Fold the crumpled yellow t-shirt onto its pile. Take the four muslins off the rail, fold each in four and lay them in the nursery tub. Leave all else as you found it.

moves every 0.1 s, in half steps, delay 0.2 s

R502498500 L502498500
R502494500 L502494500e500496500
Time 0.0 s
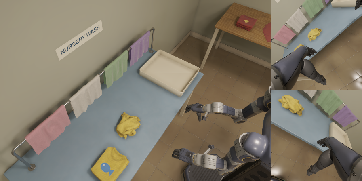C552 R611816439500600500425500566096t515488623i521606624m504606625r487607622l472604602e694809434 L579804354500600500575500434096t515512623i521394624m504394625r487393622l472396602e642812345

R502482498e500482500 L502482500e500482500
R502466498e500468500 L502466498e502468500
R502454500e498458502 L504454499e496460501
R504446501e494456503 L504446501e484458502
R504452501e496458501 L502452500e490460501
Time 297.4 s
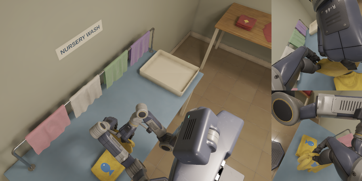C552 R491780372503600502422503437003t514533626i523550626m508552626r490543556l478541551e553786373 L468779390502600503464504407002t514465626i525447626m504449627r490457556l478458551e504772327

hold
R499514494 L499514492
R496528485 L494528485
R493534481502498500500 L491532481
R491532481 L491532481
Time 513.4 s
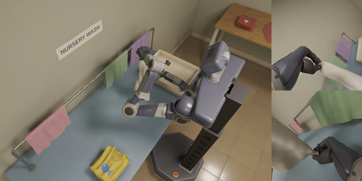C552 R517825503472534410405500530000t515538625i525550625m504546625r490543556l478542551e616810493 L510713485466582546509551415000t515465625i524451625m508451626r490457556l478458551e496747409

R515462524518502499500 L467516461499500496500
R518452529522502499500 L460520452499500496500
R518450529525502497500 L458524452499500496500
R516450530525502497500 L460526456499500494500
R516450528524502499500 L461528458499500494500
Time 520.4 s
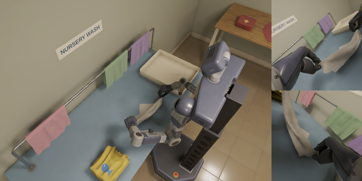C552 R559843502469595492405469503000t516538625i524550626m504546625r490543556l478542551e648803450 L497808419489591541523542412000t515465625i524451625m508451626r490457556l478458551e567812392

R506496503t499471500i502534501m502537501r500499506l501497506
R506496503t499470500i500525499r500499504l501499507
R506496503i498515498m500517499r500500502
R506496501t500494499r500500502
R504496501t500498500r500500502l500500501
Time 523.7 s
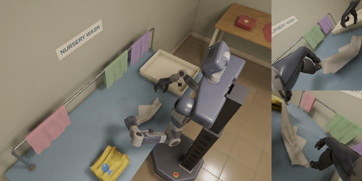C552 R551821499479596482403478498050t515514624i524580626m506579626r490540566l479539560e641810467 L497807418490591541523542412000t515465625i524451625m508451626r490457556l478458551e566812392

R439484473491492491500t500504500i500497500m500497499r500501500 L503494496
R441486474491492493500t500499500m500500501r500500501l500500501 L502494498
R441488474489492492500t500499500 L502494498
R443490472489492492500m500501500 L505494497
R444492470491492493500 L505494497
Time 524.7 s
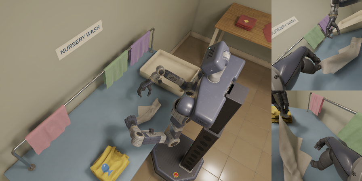C552 R518816482500593463401494485046t515516624i524577625m506578625r490540566l479539560e611807498 L497805417490591541523542412000t515465625i524451625m508451626r490457556l478458551e565811391

R448510465491494493500 L504494499
R451514463491494493500 L504494499
R451518463491496493500 L502494498
R451522463491496493500 L503494496
R451526461491496495500 L505494497
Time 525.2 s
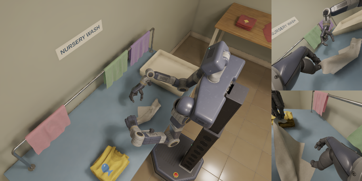C552 R504819472510589455402501480046t515516624i524577625m506578625r490540566l479539560e597801501 L497803417489591541523542412000t515465625i524451625m508451626r490457556l478458551e564811390

R451530459491494495500 L504494499
R453532459491494493500 L504494499
R453534459491496493500 L504494499
R457534462491496495500
R475520476494498497500
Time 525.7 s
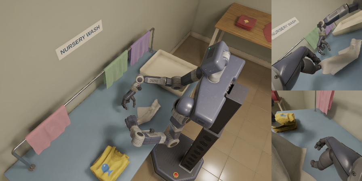C552 R490828460520583448404507474046t515516624i524577625m506578625r490540566l479539560e582792498 L498802416489591541523542412000t515465625i524451625m508451626r490457556l478458551e564811390

hold
L504496501
hold
R502500500
hold
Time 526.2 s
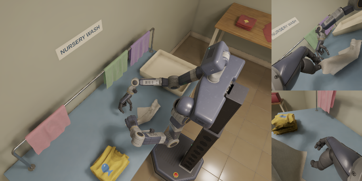C552 R486831457521582446404507473046t515516624i524577625m506578625r490540566l479539560e578789496 L498802416489591541523542412000t515465625i524451625m508451626r490457556l478458551e563811390

R503498496t500496500i500504500m500503500
R501502480502500500500
R499508464504500501500m500503500
R498512455506502501500 L504496501
R500514456506502501500
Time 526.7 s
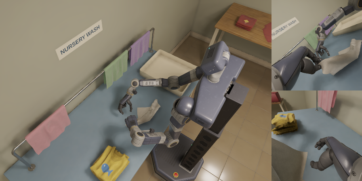C552 R486832453521582448404508473053t515513624i524581625m506581625r490540566l479539560e577789494 L498802416490591541523542412000t515465625i524451625m508451626r490457556l478458551e563811390

R505514460504502501500 L502496500
R507514463504502501500e501502492 L502496500
R509516463506502501500 L504494501
R511518465506502501500 L504494501
R515520468 L502494500
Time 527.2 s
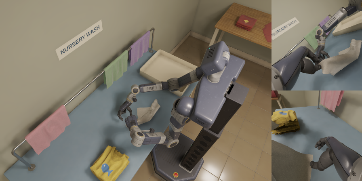C552 R486836441520585452404509475053t515513624i524581625m506581625r490540566l479539560e577789490 L498801416490591541523542412000t515465625i524451625m508451626r490457556l478458551e563811389

R519520468502500500500 L502494500
R522522471 L504492501
R522524473 L504492501
R519530480
R516532490
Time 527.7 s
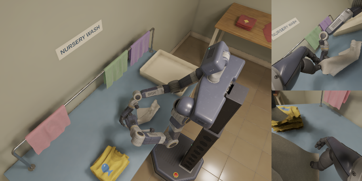C552 R490843433520586453403509476053t515513624i524581625m506581625r490540566l479539560e580793487 L498799416490591541523542412000t515465625i524451625m508451626r490457556l478458551e562811389

R509520495 L502498500
R504504499
hold
L504498501
hold
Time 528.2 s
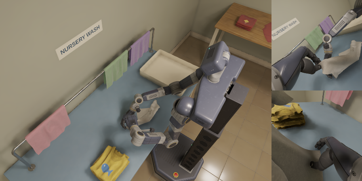C552 R492848431520586453403509476053t515513624i524581625m506581625r490540566l479539560e581794486 L498799416490591541523542412000t515465625i524451625m508451626r490457556l478458551e562811389

hold
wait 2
R505498491
R510498483
hold
R505498497
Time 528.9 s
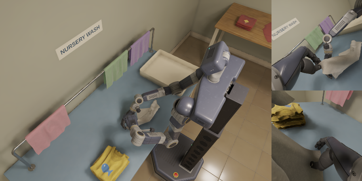C552 R493848429520586453403509476053t515513624i524581625m506581625r490540566l479539560e581794485 L498799416490591541523542412000t515465625i524451625m508451626r490457556l478458551e562811389

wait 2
Rt500502500i500499500m500499500
Rt500506500i500495500m500495500
hold
Rt500505500i500495500m500495500
Rt500503500i500496500m500495500
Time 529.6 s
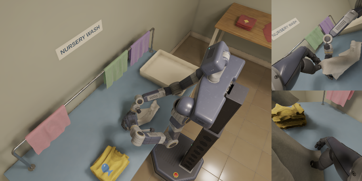C552 R493848429520586453403509476045t515517624i524577625m506578625r490540566l479539560e582794485 L498799416490591541523542412000t515465625i524451625m508451626r490457556l478458551e562811389

Rt500503500i500496500m500495500
Rt500503500i500496500m500495500
Rt500503500i500496500m500495500
Rt500503500i500496500m500495500
Rt500503500i500496500m500495500
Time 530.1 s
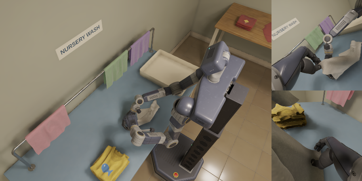C552 R493848429520586453403509476033t515522624i524571625m506570625r490540566l479539560e582794485 L498799416490591541523542412000t515465625i524451625m508451626r490457556l478458551e562811389

Rt500504500i500496500m500495500
Rt500504500i500496500m500495500
Rt500504500i500496500m500495500
Rt500504500i500496500m500495500
Rt500504500i500496500m500495500
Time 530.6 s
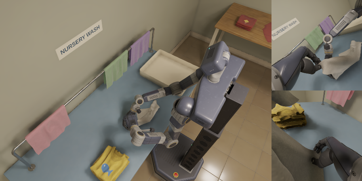C552 R493848429520586453403509476021t515527624i524564625m506562625r490540566l479539560e582794485 L498799416490591541523542412000t515465625i524451625m508451626r490457556l478458551e562811389

Rt500504500i500496500m500495500
Rt500504500i500496500m500495500
Rt500504500i500496500m500495500
Rt500504500i500496500m500495500
Rt500504500i500496500
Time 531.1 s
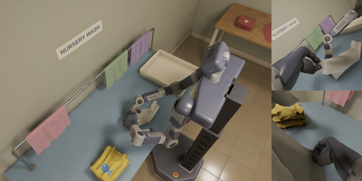C552 R493848429520586453403509476008t515533624i524558625m506554625r490540566l479539560e582794485 L498799416490591541523542412000t515465625i524451625m508451626r490457556l478458551e562811389

Rt500504500i500496500
Rt500504500i500495500
Rt499504500
Rt499504500
Rt500501500m500499500
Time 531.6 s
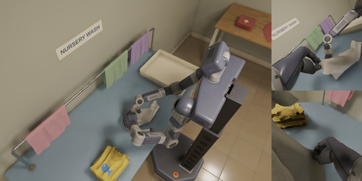C552 R493848429520586453403509476000t515539624i524552625m506551625r490540566l479539560e582794485 L498799416490591541523542412000t515465625i524451625m508451626r490457556l478458551e562811389

Rt501506498i499497499m500497499r500500499l500500499
Rt501512496i498494498m499494497r500500497l501500497
Rt502516494i498492497m499493496
R496486512502500502500t500506498i499497499m500497498r500500497l501501497 L502494500
R484464530505500505500t500502499i499499499m500499499r500500497l501500497 L500486498
R478450541507502507500r500500497l500500498 L500482498
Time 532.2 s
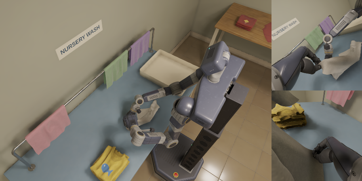C552 R493847430520586454403509476000t515543624i524550625m506549625r490540563l479539557e582794486 L498799416490591541523542412000t515465625i524451625m508451626r490457556l478458551e562811388

R478446543509502507500r500501498l500501498 L502480498
R482448544509500507500 L502480498
R484448542507500507500i500498500 L502480498
R489450539507500507500r499501500 L502478498
R493448539509500507500l500500501 L502478500e488494482
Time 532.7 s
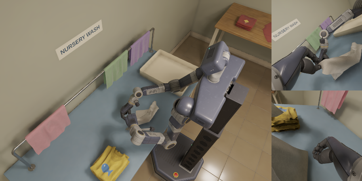C552 R486833442513591460403504477000t515542624i524551625m506550625r491541560l479541554e580792491 L497794415490591541523542412000t515465625i524451625m508451626r490457556l478458551e558810386

R501450536509500507500 L504478501
R507450533507500507500i499498499 L504476501
R514452532505502507500 L504476501
R518452531505504507500 L506476503502498502500
R522452531503504506500 L505474507501498504500
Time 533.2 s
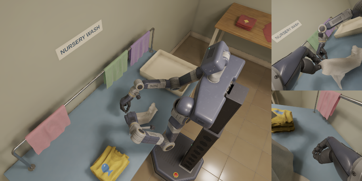C552 R486819452506594467402499479000t515541624i524550625m506550625r490541560l479541555e581792496 L497788415490591541523542412000t515465625i524451625m508451626r490457556l478458551e554809382

R523450536503504506500 L507472509501498504500
R525452536503504508500 L508472513
R527452538503504508500e517506523 L510472516502496502500
R527452540501506506500 L512470518501496504500
R529454540501506506500 L511470520
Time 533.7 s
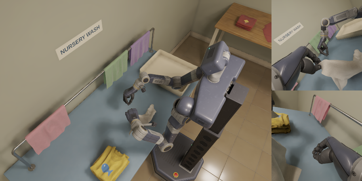C552 R491806462497595470402492483000t515541624i523550625m506550625r490541560l479541555e586794501 L498781418486590542524544414000t515465625i524451625m508451626r490457556l478458551e551808381

R531454541503504508500 L511470522500498502500
R531454541503504508500 L513468524501498504500
R530454543503504506500 L515468524501498504500
R532454543503504506500 L515470524502498502500
R533452541503506508500 L513470526502498502500
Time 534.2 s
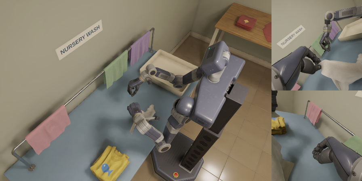C552 R499794473489595472402485488000t515541624i523550625m506550625r490541560l479541555e591796505 L501772424482589542525545414000t515465625i524451625m508451626r490457556l478458551e547806379

R531454541503506508500 L512470528501496504500
R531454541503504506500 L514468528
R531452541503504506500 L515468526502498502500
R531452539503506508500 L513470524501498504500
R529454536503506508500 L511472524501498504500
